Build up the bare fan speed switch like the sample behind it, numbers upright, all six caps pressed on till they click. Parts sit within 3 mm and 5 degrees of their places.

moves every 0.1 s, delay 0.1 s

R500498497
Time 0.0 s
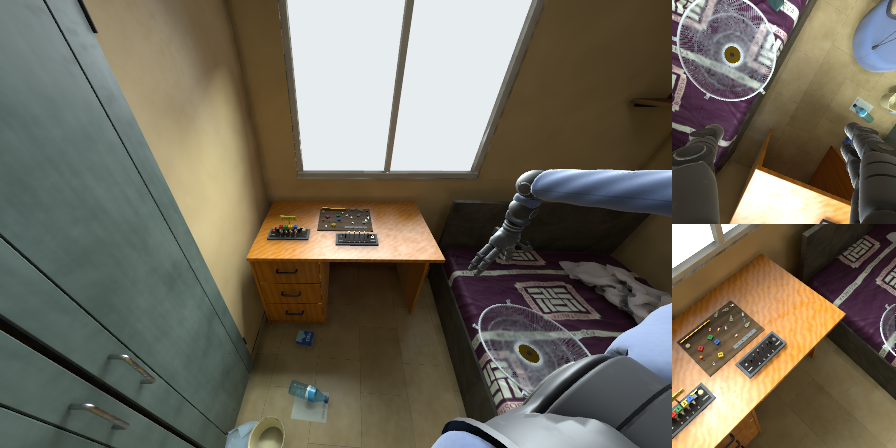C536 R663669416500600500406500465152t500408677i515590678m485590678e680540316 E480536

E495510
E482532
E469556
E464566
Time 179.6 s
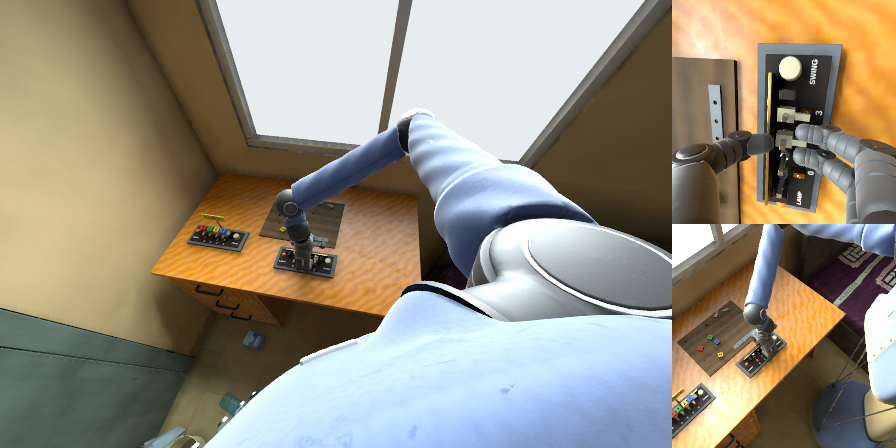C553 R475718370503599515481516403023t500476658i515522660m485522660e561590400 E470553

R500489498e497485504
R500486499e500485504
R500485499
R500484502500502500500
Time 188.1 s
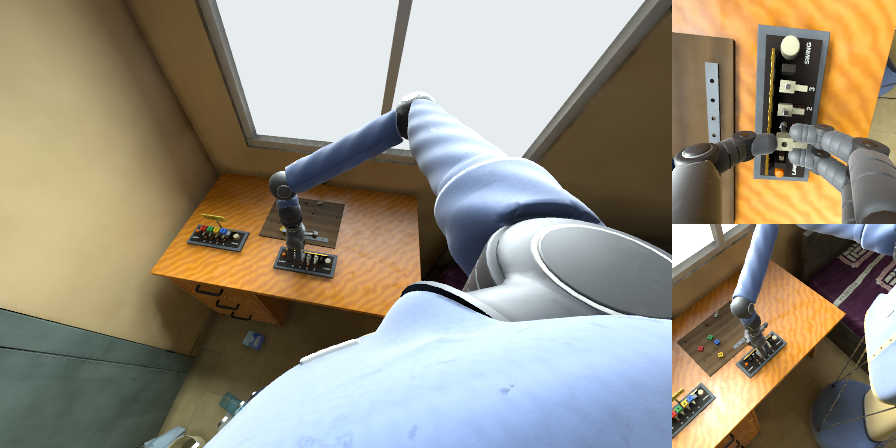C553 R466711371501600498484498401013t500481659i515516660m485516660e559581402 E470553

R500506499
R501509498
R500510499m500497499
R499507499
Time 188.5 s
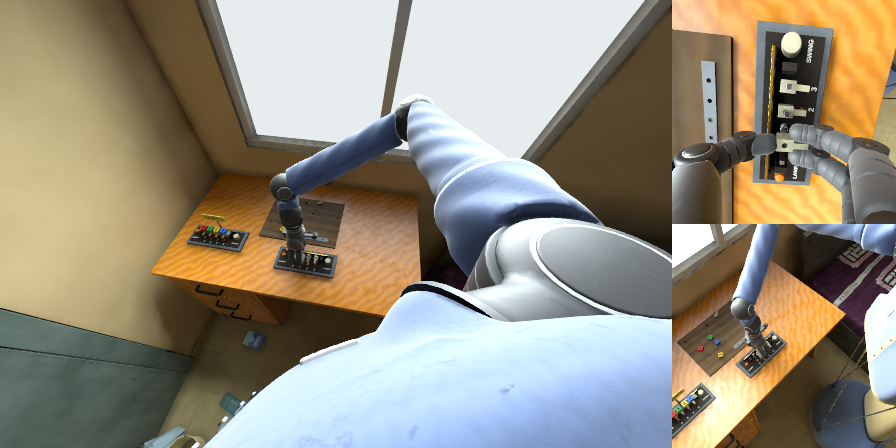C553 R466714371501600498484498401012t500481658i515515659m485516660e559583402 E470553

R499504498
hold
Rt500503499i500498499
Rm500497499
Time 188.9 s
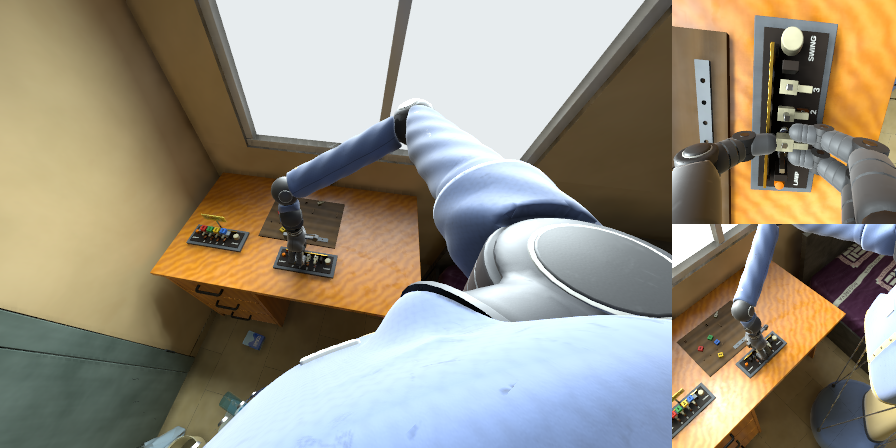C553 R466716371501600498484498401012t500481658i515515659m485516660e558584401 E470553

hold
Rm500498499
Rt500501500i500499500m500499500
Rt500499500i500501500m500501500
Rt500498500i500502500m500502500
R499499499t500497500i500504500m500504500
Rt500496500i500505500m500505500
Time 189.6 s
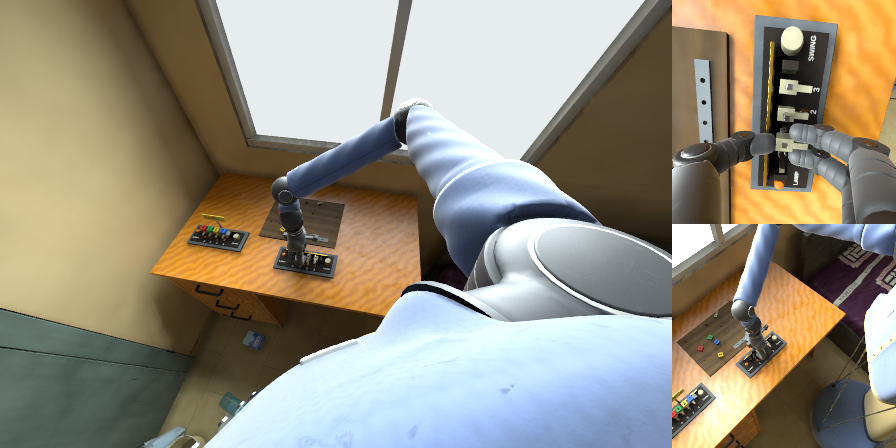C553 R466716371501600498484498401014t500479659i515516659m485517660e558584402 E470553

Rt500496500i500504500
Rt500498500i500504500m500503500
hold
hold
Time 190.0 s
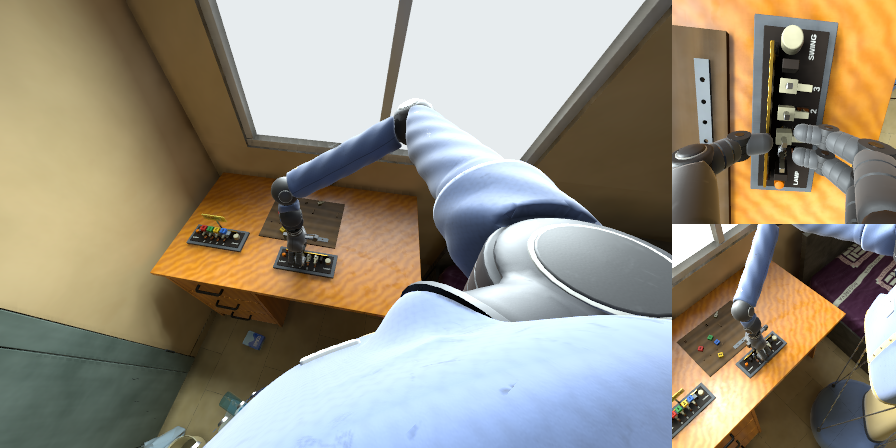C553 R466717371501600498484498401023t500475659i515521660m485521660e558584401 E470553

R500499499501500500500t500501500
R500500498507501499500
R500501498513502499500
R499501498512502499500
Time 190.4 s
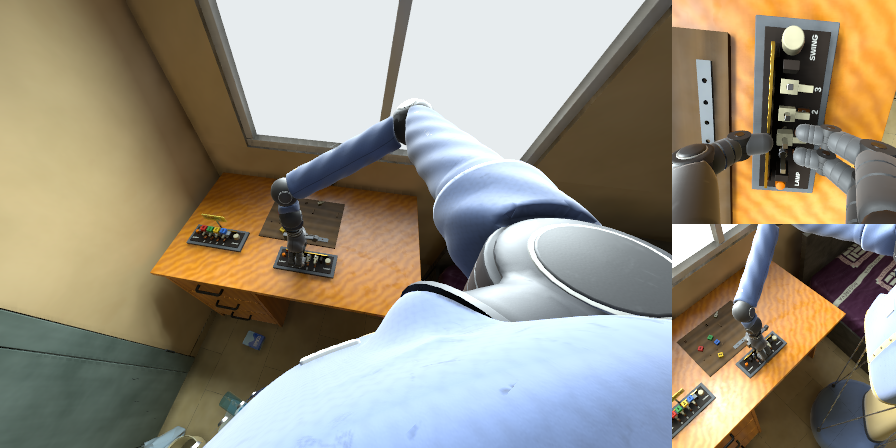C553 R466717371501600502483502401024t500476659i515523660m485522660e557585401 E470553

R499501498508501499500
R500499499505500499500
R500496499
R499492499
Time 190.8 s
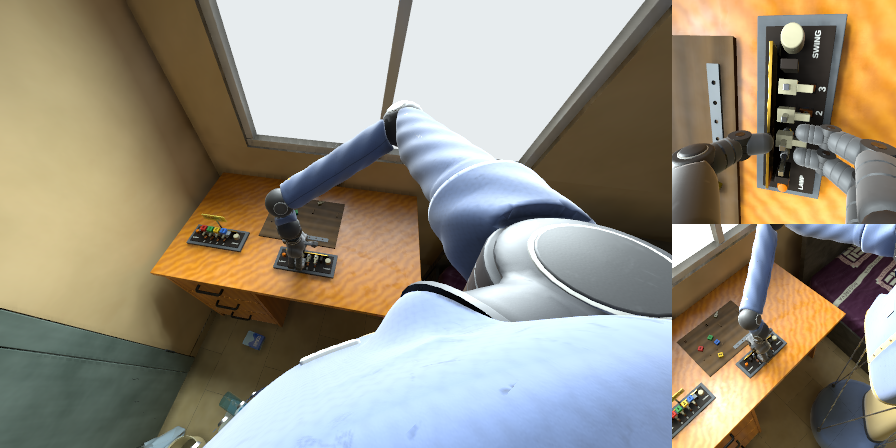C553 R467718372503599515481516403024t500476659i515523660m485522660e551586401 E470553

R499488499e501491502
R500480501500498500500e503485503
R501475505500496499500
R503479515499489498500
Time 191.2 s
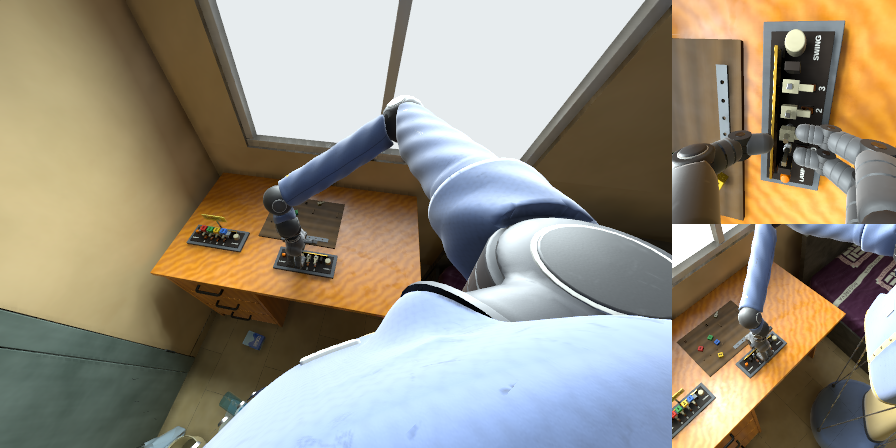C553 R467713372502599516483516403024t500476659i515523660m485522660e551581402 E470553

R504484525498482497500
R507490534497475496500
R508495541497470496500
R508499543497468497500e521485501
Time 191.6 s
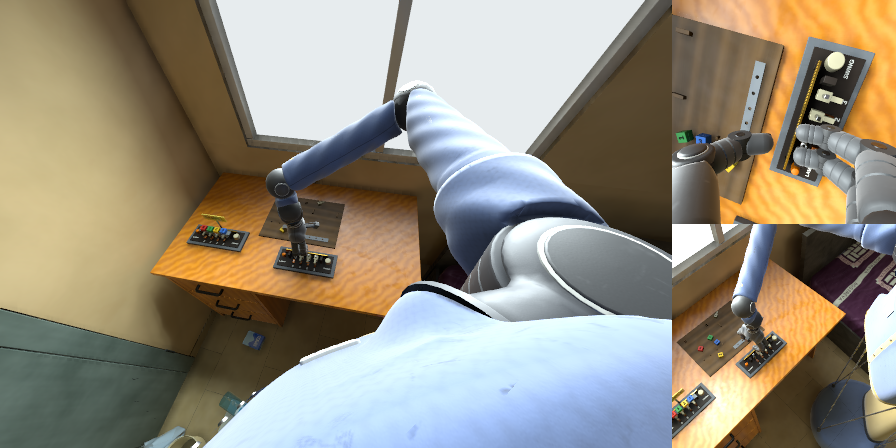C553 R469705383503599514509513401024t500476659i515523660m485522660e558574404 E470553

R507500544497468497500
R508503544497468497500
R508505544497467498500
R509507544498467498500
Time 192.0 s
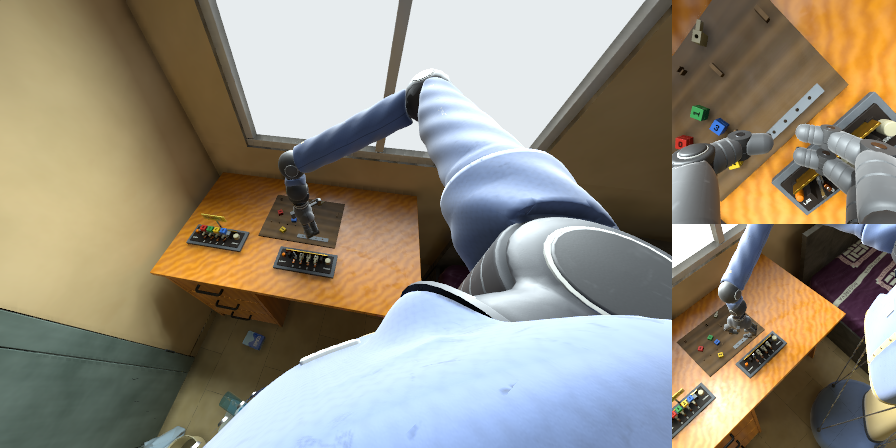C553 R472706403502600509555507417024t500476659i515523660m485522660e564568404 E470553

R509508544498467498500e499491501
R508508544498467499500
R508507544498468499500
R509508543498468499500
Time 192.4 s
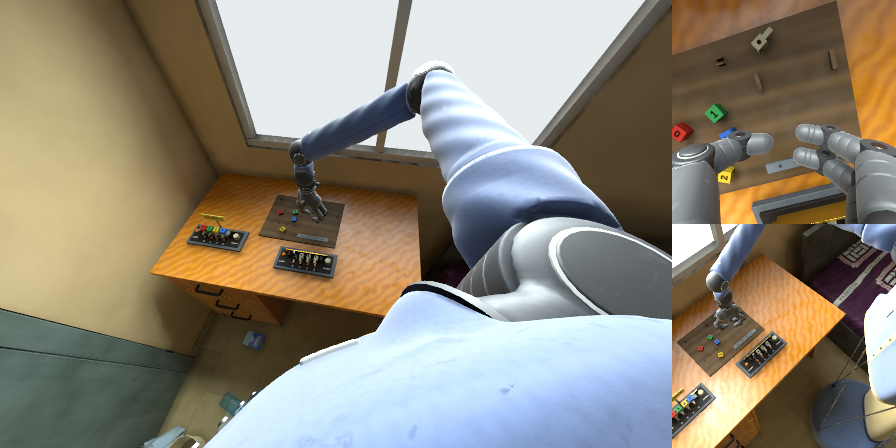C553 R476710423501600505589502454024t500476659i515523660m485522660e564564404 E470553

R508508544498467499500
R508507543499468500500
R507506539499471500500
R506505531499476500500
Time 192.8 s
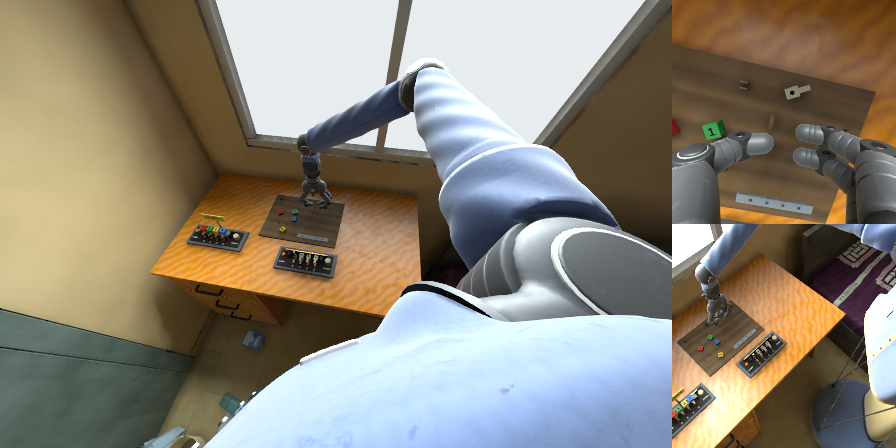C553 R480714442500600501600500502024t500476659i515523660m485522660e559563404 E470553

R504504523500482500500e491513499
R502502513500489500500
R502501505500495500500
R500499501
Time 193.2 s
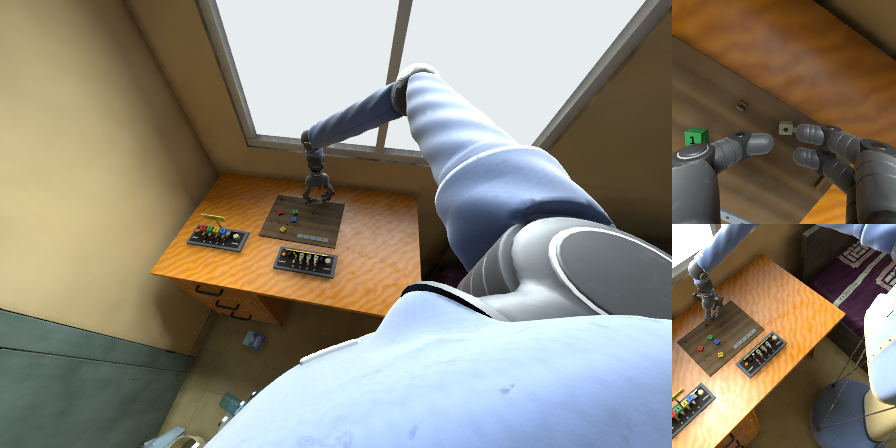C553 R482717453500600499595500530024t500476659i515523660m485522660e555565404 E470553

R500499499501500500500
hold
hold
hold
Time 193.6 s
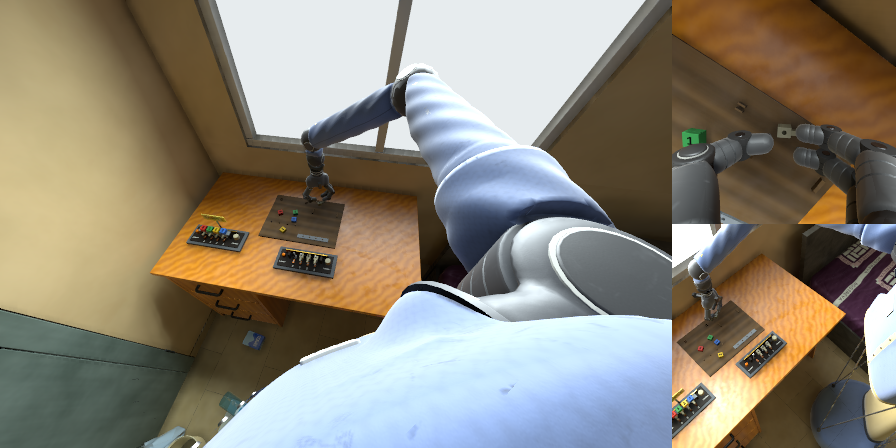C553 R482718454500600500595500531024t500476659i515523660m485522660e555565404 E470553

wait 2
R499502498
R499506498500501500500
R499510498
R499511499
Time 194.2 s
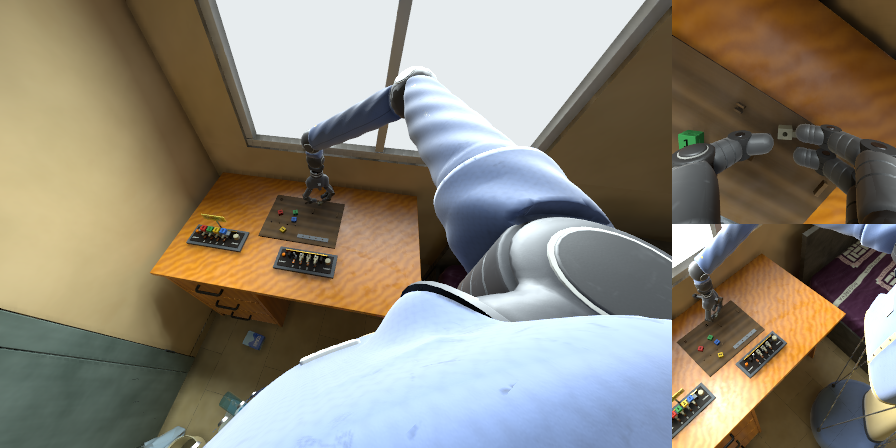C553 R482720454500600500595500530024t500476659i515523660m485522660e554567404 E470553

R500511499
R500509499
R500505499
R500501499
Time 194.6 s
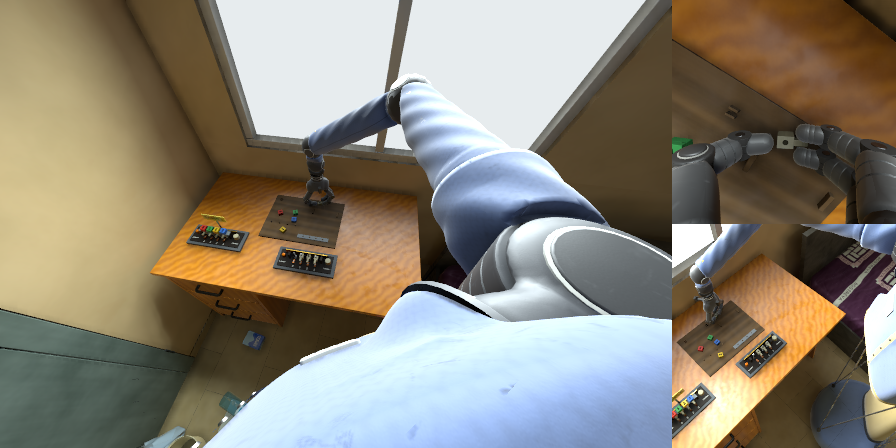C553 R482725454500600500595500530024t500476659i515523660m485522660e553571404 E470553

hold
Rt500504500i500496500m500496500
Rt500505500m500495500
Ri500496500m500495500
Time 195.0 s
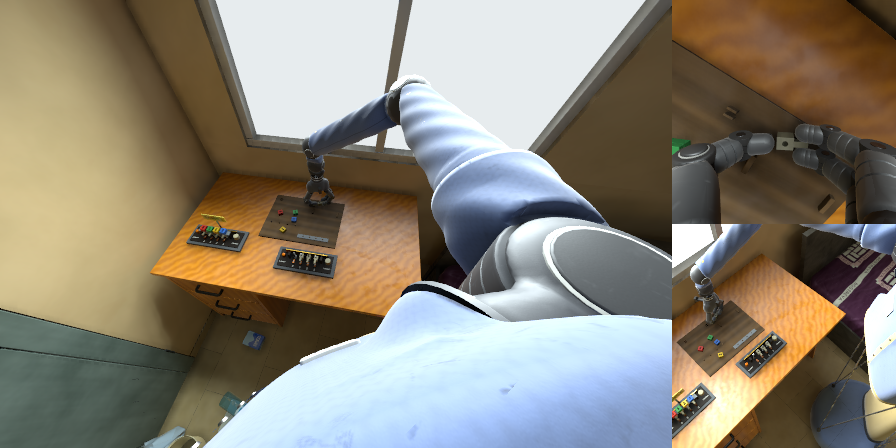C553 R482726454500600500595500530020t500478659i515521660m485520660e552571404 E470553

Rt500503500i500496500m500495500
Rt500498500i500496501m500499500
Ri500495501
Rt500501499i500500499m500498499
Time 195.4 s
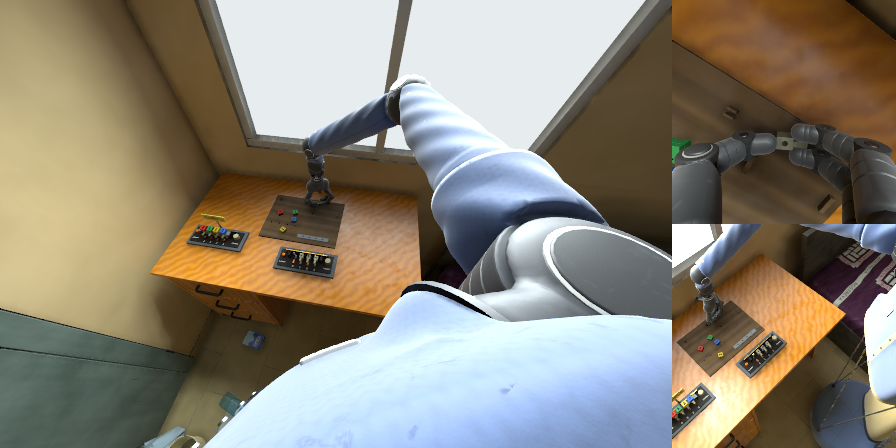C553 R482726454500600500595500530015t500479659i515517660m485517661e552571404 E470553

Rt500504498i500500498m500497498
Rt500503499i500502499m500498499
hold
Ri500499500
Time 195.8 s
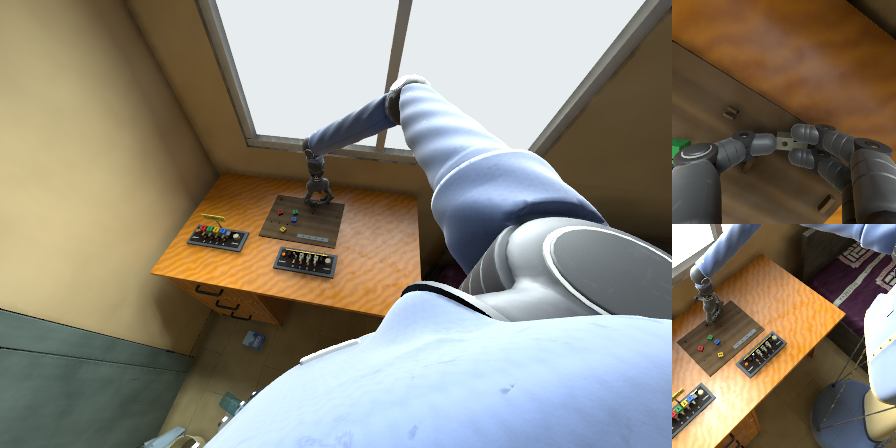C553 R482726454500600500595500530014t500480658i515517659m485517660e552571404 E470553

Rt500502499m500498499
hold
hold
R500496498
R500493498500501500500
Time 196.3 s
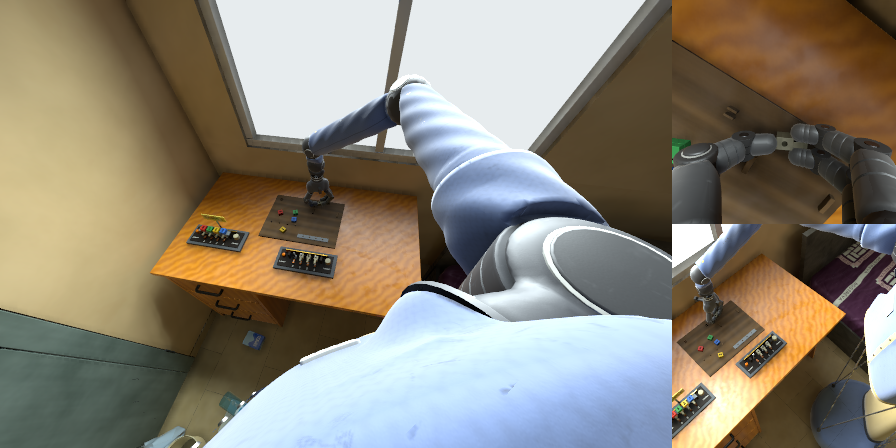C553 R482726454500600500595500530014t500480658i515517660m485517660e552571404 E470553

R499490496500502500500t500503499m500497499
R498488492500505500500i500498499
R495486481500513500500
R491486469500521500500
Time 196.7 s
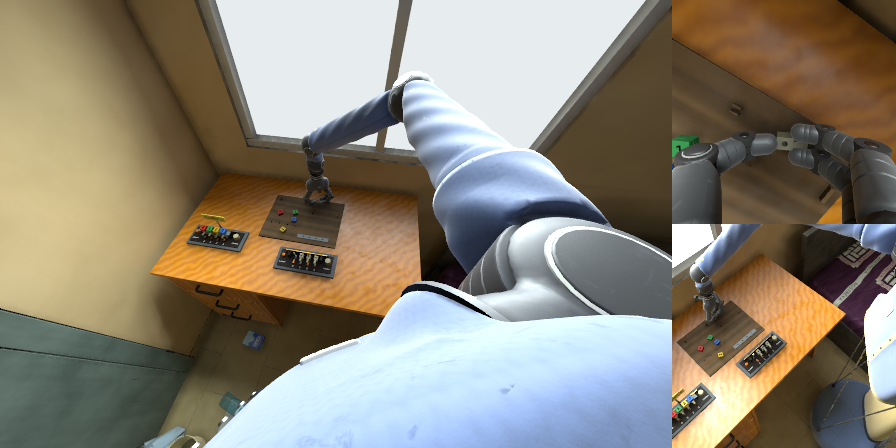C553 R481722453500600500596500527013t500481658i515517660m485516660e554569404 E470553

R488487459500528499500
R487488452499533499500t500503499i500498499
R485488448499535500500
R485488449500536500500m500496499
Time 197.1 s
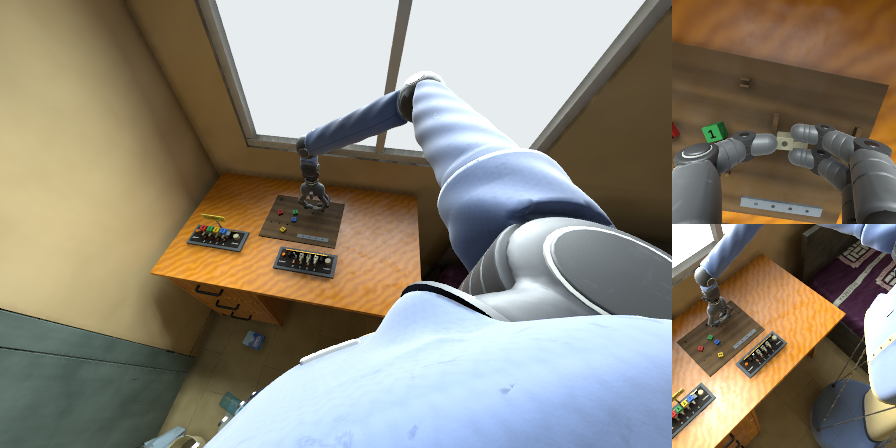C553 R477717436500600500599500486013t500481658i515517659m485516660e561570404 E470553

R486488449499536500500e505510498
R485489448499536500500e501511498
R485490448499536500500e497510499
R485491448499536500500e494512499
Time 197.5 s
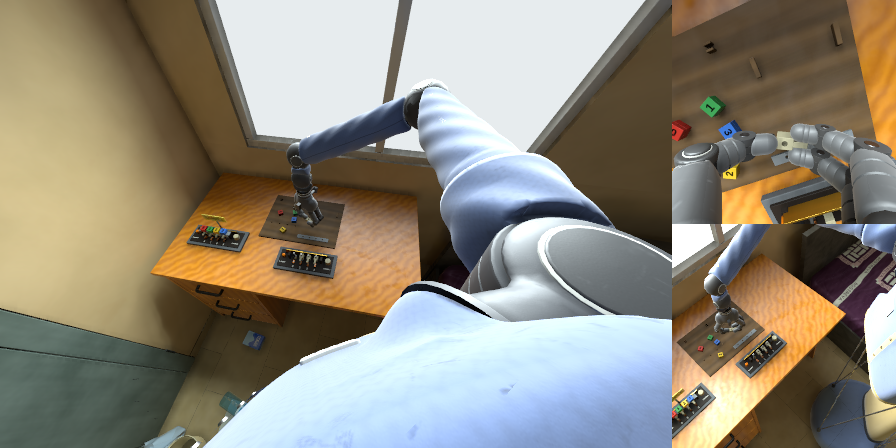C553 R470713414500600500577500436013t500481658i515517659m485516660e565574403 E470553

R486491450499535499500
R486492450499534499500
R486494451499534500500
R487495454500533500500
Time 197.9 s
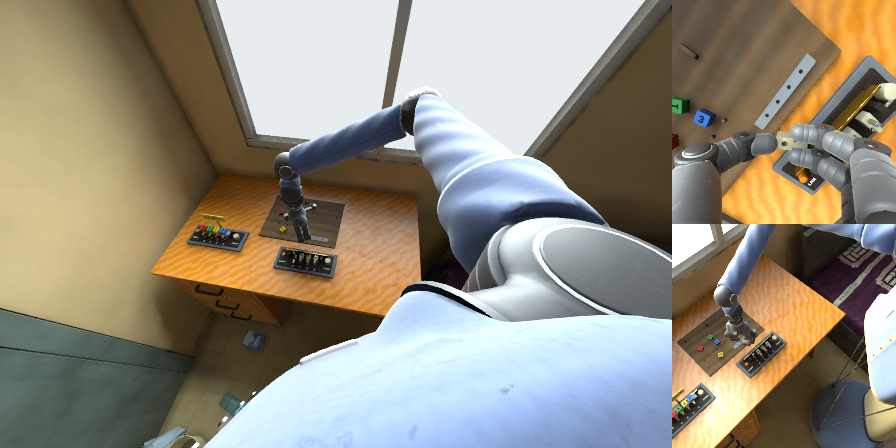C553 R464709392500600500533500406013t500481658i515516659m485516660e562579402 E470553

R490497461500527499500
R491499470499520499500
R495500482499513500500
R497501491499507500500
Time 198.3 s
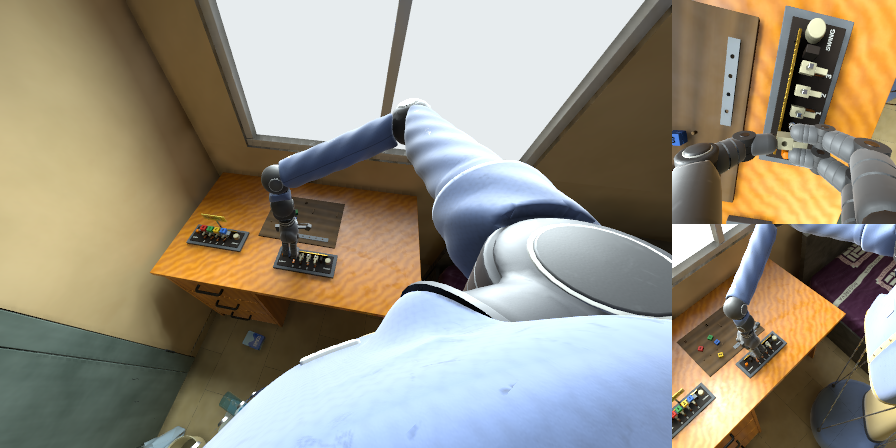C553 R460708375500600500492500400013t500481658i515516659m485516660e556585402 E470553

R499501496
hold
hold
hold
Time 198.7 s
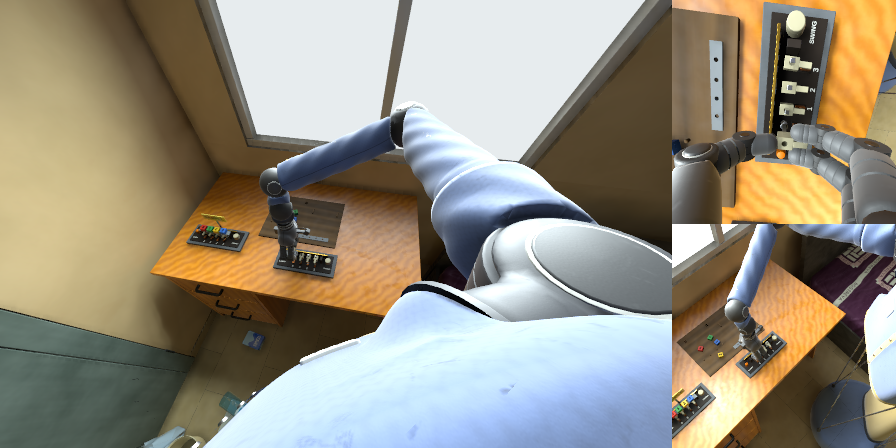C553 R459709373500600499486499401013t500481658i515516659m485516660e556586401 E470553

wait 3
R500500498501500500500
R500502498
R500503498e502500500
R500503499e502500500
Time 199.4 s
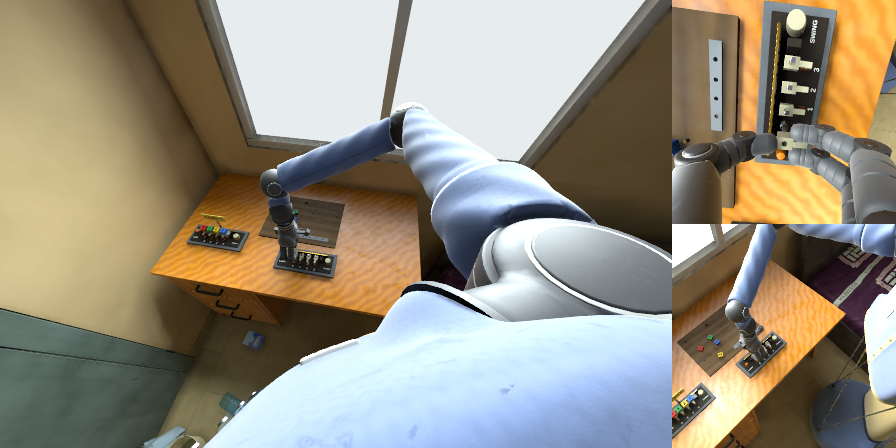C553 R459710373500600499486499401013t500481658i515516659m485516660e556587401 E470553

R499504499e502504499
R500506498e502505499
R500507499e502504499
R500508499e502505499
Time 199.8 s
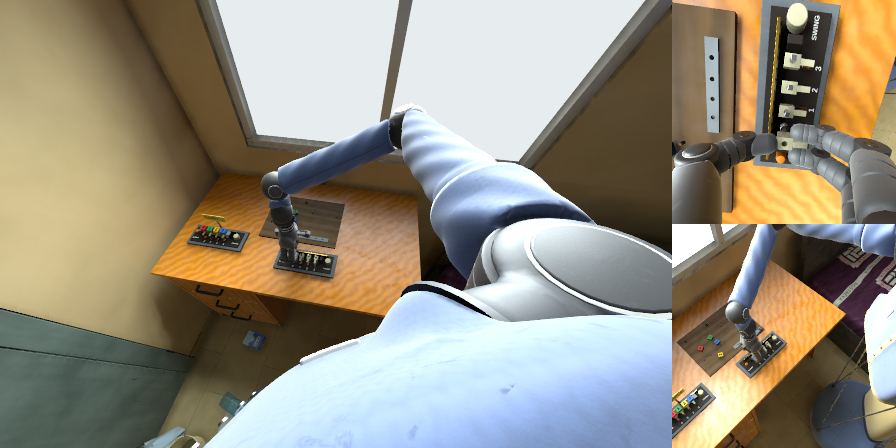C553 R459712373500600499486499401013t500481658i515516659m485516660e555588401 E470553

R500507498e502505499
R500506498
hold
R500500499500500501500
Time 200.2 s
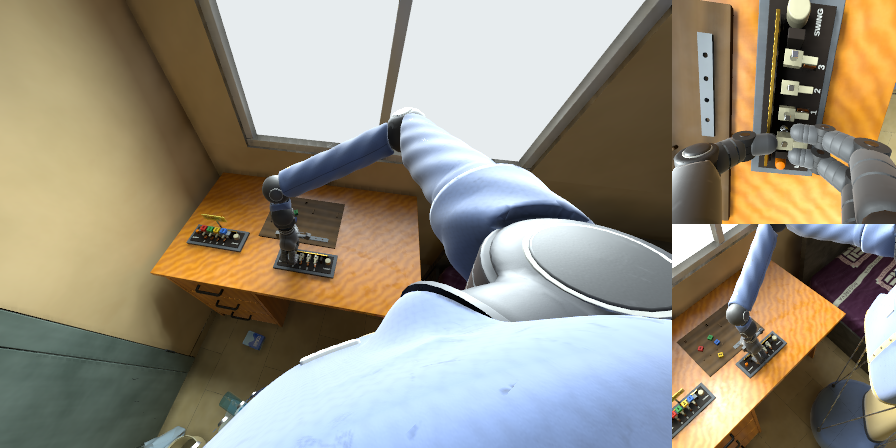C553 R459716373500600499486499401013t500481658i515516659m485516660e555590400 E470553

hold
hold
Rt500502499
Rt500501500i500499500m500499500
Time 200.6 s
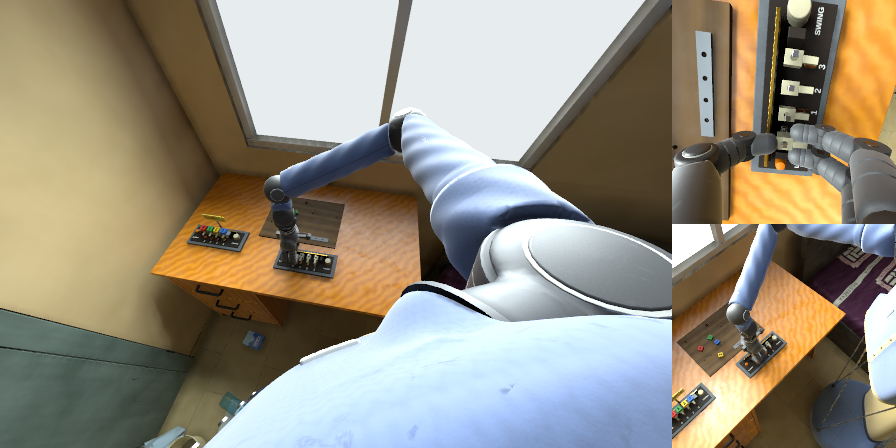C553 R459716373499600499486499401013t500481658i515516659m485516660e556590400 E470553

Rt500499500i500501500m500501500
Rt500498500i500502500m500502500
Rt500497500i500504500m500504500
Rt500496500i500505500m500504500
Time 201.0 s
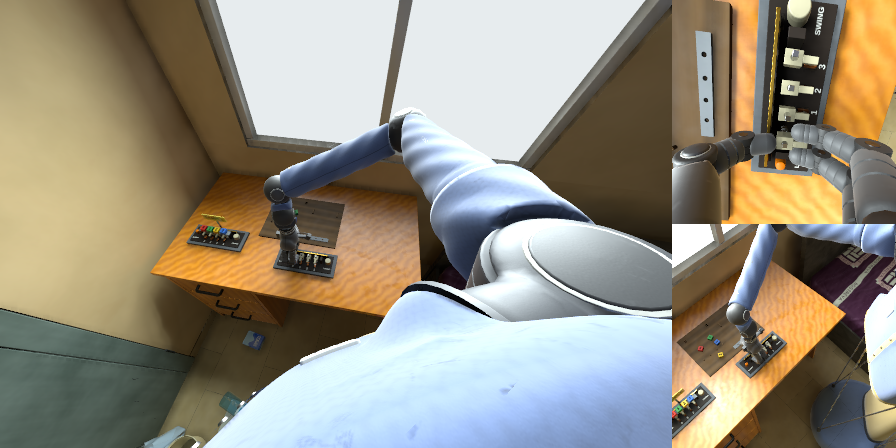C553 R459716373499600499486499401016t500479659i515518660m485518661e556590400 E470553

Ri500503500
Ri500502500m500503500
hold
hold
R499499499502500499500
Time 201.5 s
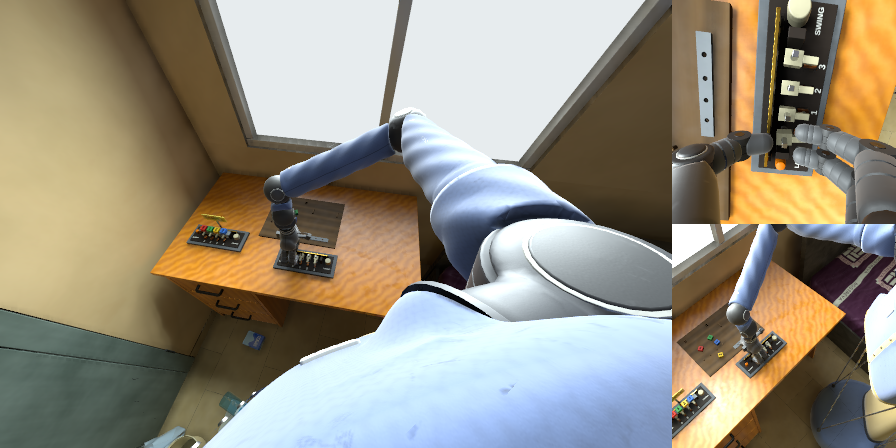C553 R459716373499600499486499401024t500476659i515522660m485522661e556590400 E470553

R499500498507502498500
R499502498511504498500i500501500
R499503498511503498500e482498501
R500502498508502499500e481493501
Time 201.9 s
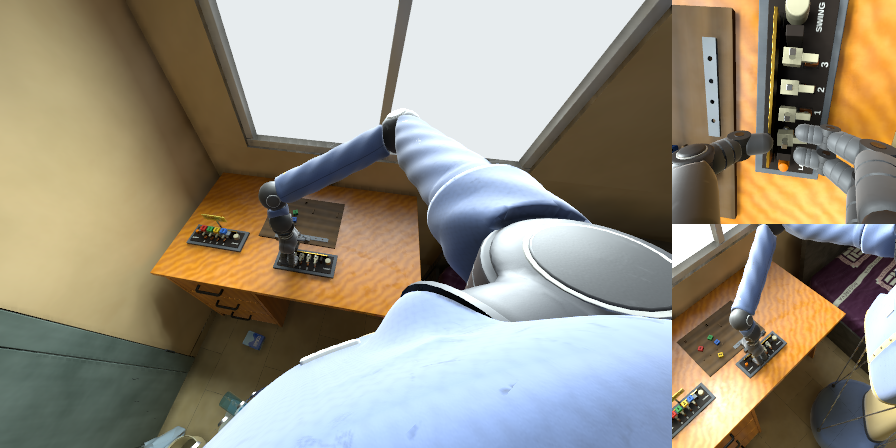C553 R459717373502599510483510402024t500475659i515522660m485523661e551590400 E470553

R500499499505501499500e486490502
R500496499e494489503
R500492499e500490503
R500488499e501492502
